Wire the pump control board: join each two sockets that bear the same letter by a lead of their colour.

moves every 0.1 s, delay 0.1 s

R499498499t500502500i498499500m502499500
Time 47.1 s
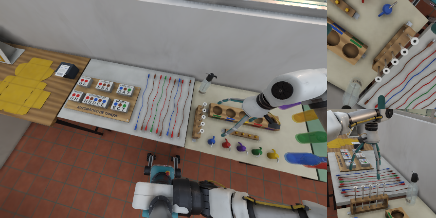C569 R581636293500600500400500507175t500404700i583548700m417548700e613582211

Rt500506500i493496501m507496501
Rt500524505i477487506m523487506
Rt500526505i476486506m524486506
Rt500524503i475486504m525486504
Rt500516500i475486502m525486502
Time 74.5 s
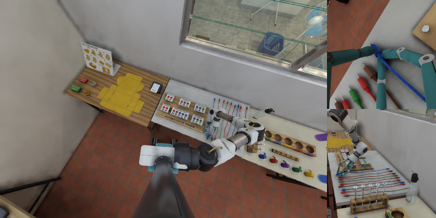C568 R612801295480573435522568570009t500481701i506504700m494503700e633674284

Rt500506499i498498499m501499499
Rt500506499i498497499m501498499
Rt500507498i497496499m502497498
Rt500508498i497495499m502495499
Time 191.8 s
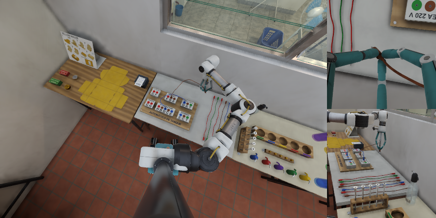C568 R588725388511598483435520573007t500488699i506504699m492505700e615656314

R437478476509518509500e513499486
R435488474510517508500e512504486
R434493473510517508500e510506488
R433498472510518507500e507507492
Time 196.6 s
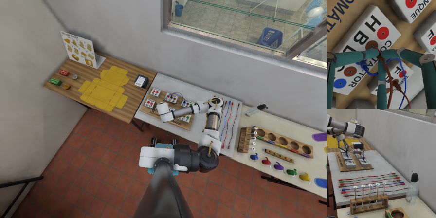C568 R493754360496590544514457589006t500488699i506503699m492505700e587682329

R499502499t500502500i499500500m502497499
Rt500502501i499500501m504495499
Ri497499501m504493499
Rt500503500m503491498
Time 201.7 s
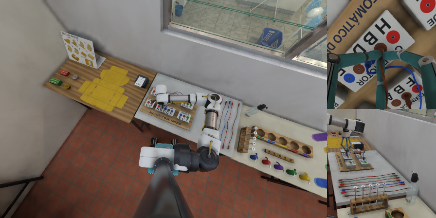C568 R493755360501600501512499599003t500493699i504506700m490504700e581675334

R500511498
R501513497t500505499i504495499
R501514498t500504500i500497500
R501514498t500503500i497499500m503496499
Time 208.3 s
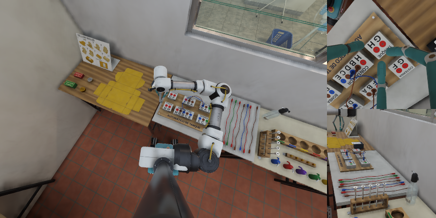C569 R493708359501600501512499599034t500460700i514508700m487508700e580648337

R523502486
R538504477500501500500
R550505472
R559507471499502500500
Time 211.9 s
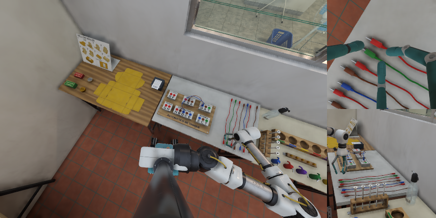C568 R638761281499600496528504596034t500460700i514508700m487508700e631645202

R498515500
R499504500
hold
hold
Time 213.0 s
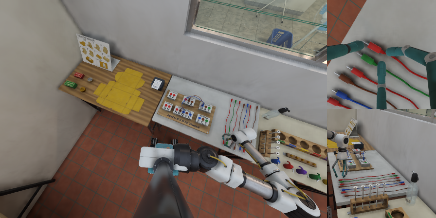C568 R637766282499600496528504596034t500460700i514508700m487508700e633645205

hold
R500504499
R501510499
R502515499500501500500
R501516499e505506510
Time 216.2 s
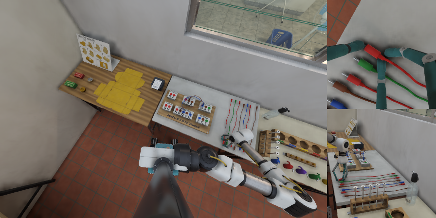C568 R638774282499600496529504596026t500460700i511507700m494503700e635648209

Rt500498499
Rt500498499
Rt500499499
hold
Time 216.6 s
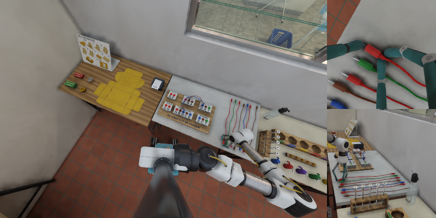C568 R638774282499600496529504596027t500459699i510506700m494503700e635648209

Rt500501500
Rt500501501
Ri495497500
Rt500501501i495497499
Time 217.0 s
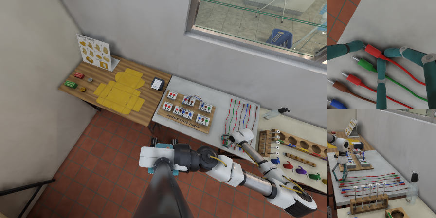C568 R638774282499600496529504596027t500459699i510506700m494503700e635648209

R499499500
Rt500502500
hold
Rt500502499
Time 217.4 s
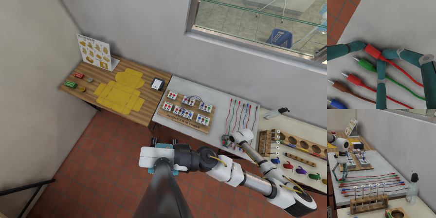C568 R638774282499600496529504596023t500460700i506504700m494503700e635648209

Rt500500499
Rt500499499
Rt500498500
hold
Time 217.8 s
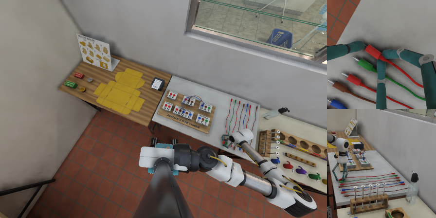C568 R638775282499600496529504596023t500460699i506504700m494503700e635648209

Rt500500501
hold
hold
hold
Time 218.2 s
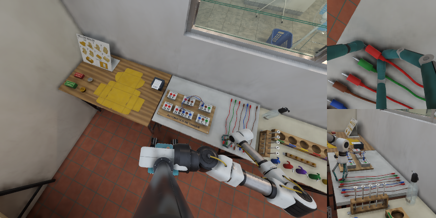C568 R638775282499600496529504596023t500460700i506504700m494503700e635648209

R500498501492500502500
R501498503485500504500
R501498506479500506500
R501498507477500507500
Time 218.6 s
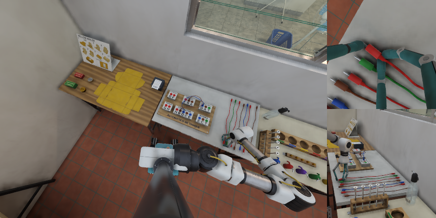C568 R639774282496599487529514595023t500460700i506504700m494503700e637649213

R500497506476500507500
R499497506476500507500
R499498506476500507500
R499499505476500507500
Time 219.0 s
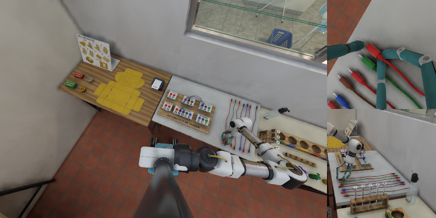C568 R638774281489591461527540588023t500460700i506504700m494503700e642653231

R500499505476500507500
R500499505477500507500
R499499503484500505500
R499499501491500503500
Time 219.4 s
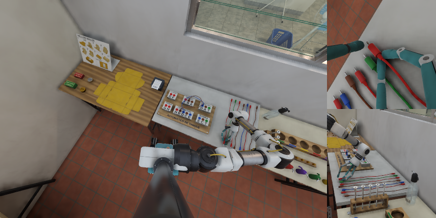C568 R638773281482577438522564573023t500460700i506504700m494503700e642659251

hold
hold
R499498499
hold
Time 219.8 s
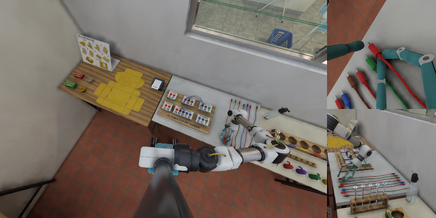C568 R638773281480573435521568570023t500460700i506504700m494503700e642661257

hold
hold
R499498498
hold
hold
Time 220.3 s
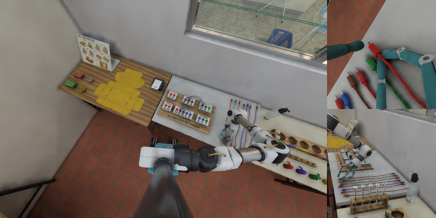C568 R638773281480573435521568570023t500460700i506504700m494503700e642661257

hold
hold
Rt500504501
Rt500503501
Rt500503501
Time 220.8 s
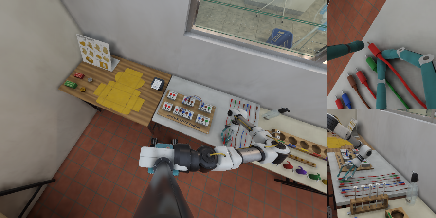C568 R638773281480573435521568570022t500461700i506504700m494503700e642661257

Rt500505501
hold
Rt500506500
Rt500506500
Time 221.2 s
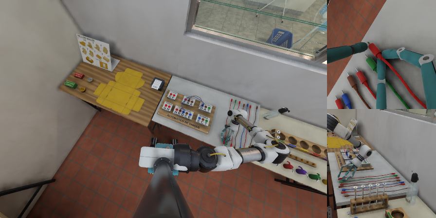C568 R638773281480573435521568570018t500467701i506504700m494503700e642661257

Rt500506500
Rt500506500
Rt500507499
Rt500507499
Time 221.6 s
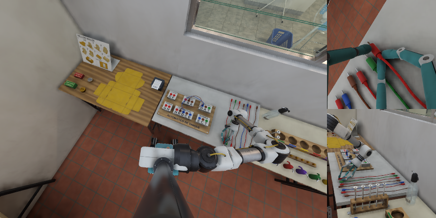C568 R638773281480573435521568570013t500475701i506504700m494503700e642661257

Rt500506499
Rt500506500
Rt500506499i499498499m501500499
Rt500507499i499497499m501499499
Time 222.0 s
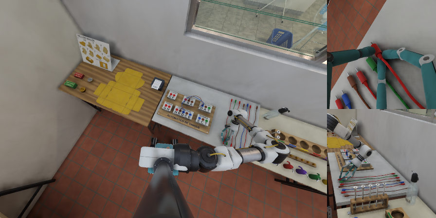C568 R638773281480573435521568570009t500482701i506504700m494504700e642661257

Rt500508498i498495499
Rt500508498i498494499m501497499
Rt500508497i497492498m501496498
hold
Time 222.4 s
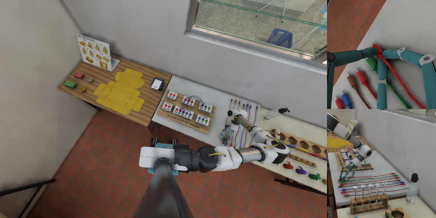C568 R638773281480573435521568570008t500484701i506505700m494504700e642661257

hold
hold
R499489499
R499478499
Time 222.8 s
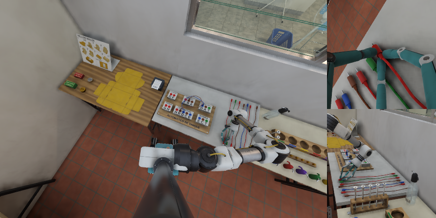C568 R638773281480573435521568570007t500485700i506504700m494503699e642661257

R498461499
R498452499
R498460498
R499476499
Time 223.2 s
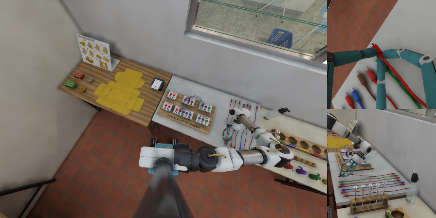C568 R638764281480573435521568570007t500485700i506504700m494503699e642658251

R499490499
hold
hold
hold
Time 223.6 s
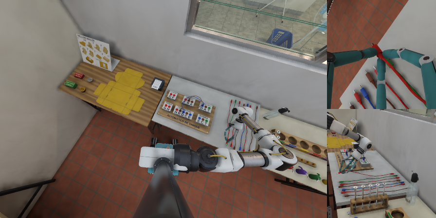C568 R638758281480573435521568570007t500485700i506504700m494503699e643657249

R500485506506500498500
R502471513513500496500
R504454520522500493500e497490454
R505445524526501492500e496492447
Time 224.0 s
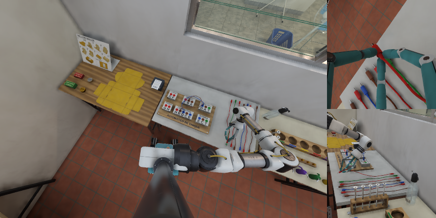C568 R638755283482577439522564574007t500485700i506504700m494503699e642655245

R506439528527501491500e495496452
R506438532525501492500e495499464
R505440538520501494500e497501486
R503445544515501495500
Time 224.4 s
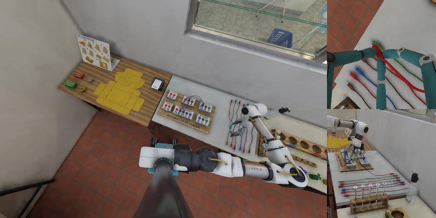C568 R641737294489593464528537589007t500485700i506504700m494503699e641653229

R500453551511501496500
R497460557509501497500
R492470562508501497500
R489478565508501497500
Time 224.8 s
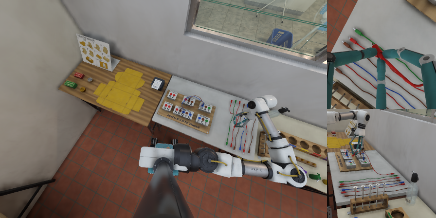C568 R642722311494598479530522593007t500485700i506504700m494503699e642653234

R486487567508501497500
R484492567508501497500
R483496567509501497500
R481497567509501497500e497497548
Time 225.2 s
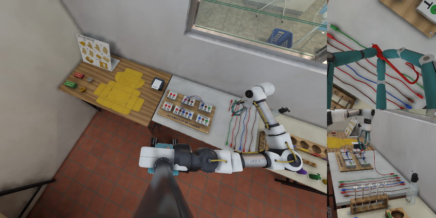C568 R639717333497599488532513594007t500485700i506504700m494503699e643652250

R476498566509500497500e495497546
R470498563509500497500e493496545
R462498557509501497500
R454497551509501497500
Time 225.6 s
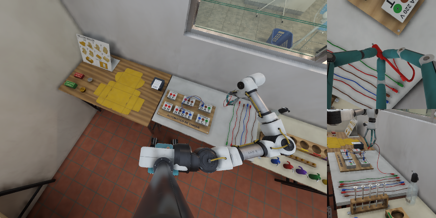C568 R632717356499600497532503595007t500485700i506504700m494503699e641651266

R445498543509501497500
R439498536509501497500
R433498527509501497500
R430498520509501497500e491500524
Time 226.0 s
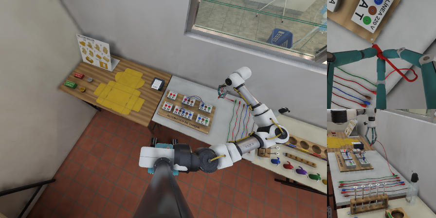C568 R616717372503600506534493594007t500485700i506504700m494503699e637650278

R429498516508500497500e490499524
R428498515508500498500e487498529
R428498515508501498500
R428499515509501498500
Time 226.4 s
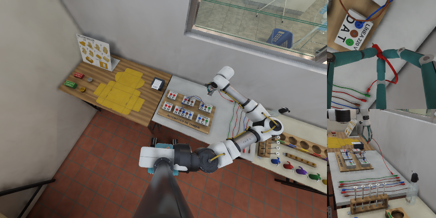C568 R594717379507599516534483593007t500485700i506504700m494503699e634650288

R428498514509501497500
R428499514509501497500
R428499514508501497500e472502540
R428499515508500498500e467502542
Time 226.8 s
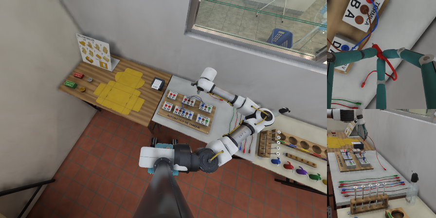C568 R571716384510596525534473590007t500485700i506504700m494503699e626650300

R428498514508500498500e464501542
R428499514508500497500
R429500514509501497500
R429500515509501497500
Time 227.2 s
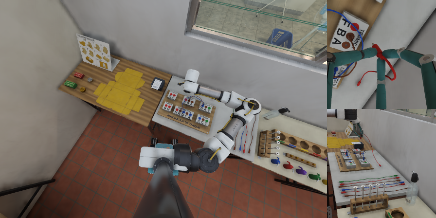C568 R548717390513594533534465587007t500485700i506504700m494503699e614650315

R431509514507501498500e450508537
R436521512506500498500e448513534
R448538510e457521525
R461551507e466531517
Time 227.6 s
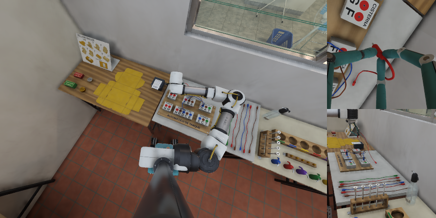C568 R526719395517590540534456583007t500485700i506504700m494503699e597653328

R477559504501500500500e479535508
R489561501e489534502
R496556500
R499546499
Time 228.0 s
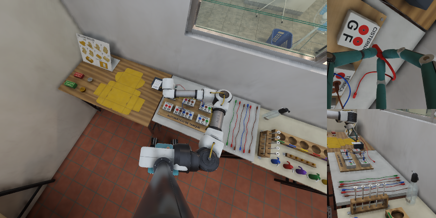C569 R517738397517589541533455583007t500485700i506504700m494503699e589663333

R499529498
hold
hold
R499500499
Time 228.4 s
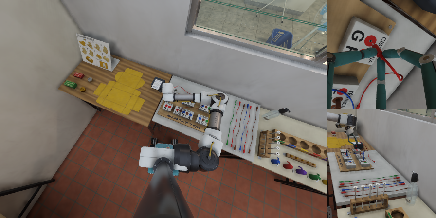C569 R517750397517589542533455583007t500485700i507504700m494503699e588669332

hold
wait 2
R499499499
R499501499
R499503499500500499500
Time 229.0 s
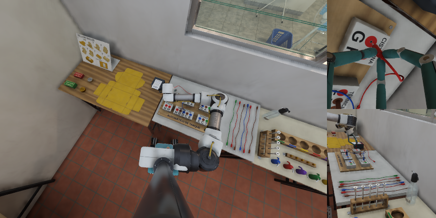C569 R517751397517589542533455583007t500485700i507504700m494503699e588670332

R499503499
R499503500
R500503500
R500504500
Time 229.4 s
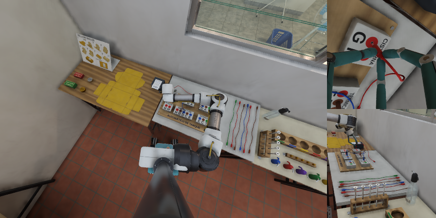C569 R517752397518589542533455583007t500485700i507504700m494503699e587670332

R501503500
R501503500
R501502500
R500503500
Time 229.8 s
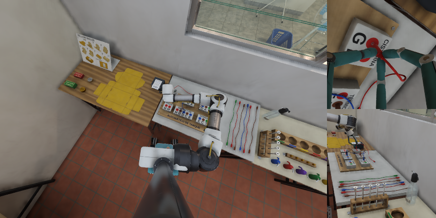C569 R517754398518589542533455583007t500485700i507504700m494503699e587671332

hold
R499501499
hold
hold
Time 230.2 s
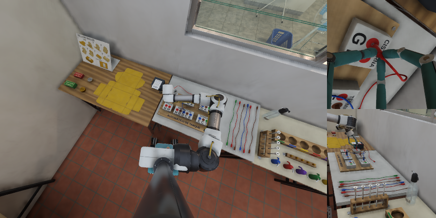C569 R518755398518589542533455583007t500485700i507504700m494503699e587672332

R500498500494500502500t500505500m501500501
R500497501488500505500m504500501
R500496503484500507500e500490502
R500496503483500508500t500508498
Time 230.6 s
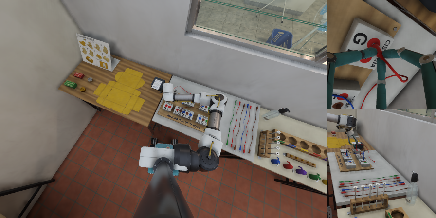C568 R518755398516591537534460585007t500485701i507504700m494504700e587671332

R500496503483500507500
R499497503483500507500t500508497i497494498m502498499
R499497503484500507500
R500497503486500506500
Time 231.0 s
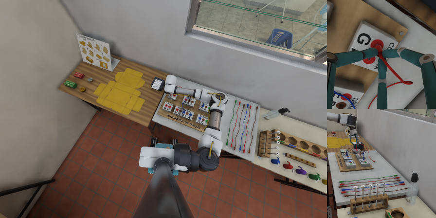C568 R518755398508598519536479591006t500487701i507504700m495505700e586669333

R500497502488500505500
R500498501490500504500
R499498500493500503500t500501500m499498499
Rm498497499
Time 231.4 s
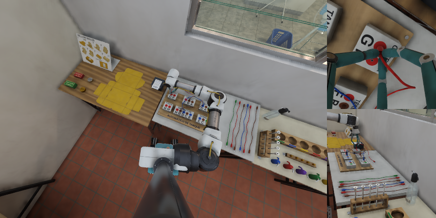C569 R517754398502600504537496593004t500489699i508503700m495504700e583668334

Rm497497499
Rt500503499i497495498
Rt500505499m499499500
Rt500506498i497495498m501501500
